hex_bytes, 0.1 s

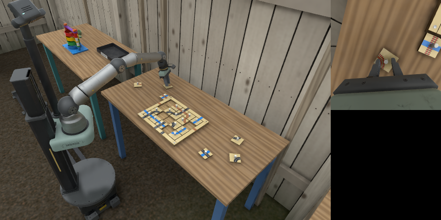R 15 996 1513, 22 97 -10, -40 0 -92, 31. Base. Camera 1809, 0 64 77, 100 0 0

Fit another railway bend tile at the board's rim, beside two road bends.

80280180C800800800B8A800800800
